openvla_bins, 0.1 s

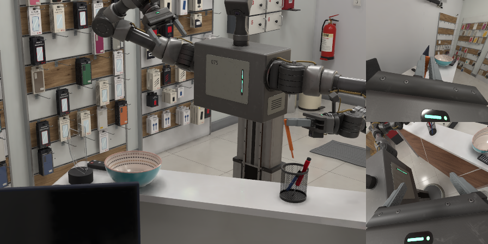R -44 -315 2158, 55 80 -25, -77 37 -52, 110. L 318 0 1727, -96 -3 -29, -28 -15 95, 11. Camera 1875, 0 -95 -32

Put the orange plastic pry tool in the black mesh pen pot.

128 128 128 128 128 128 255 128 129 128 128 128 128 0
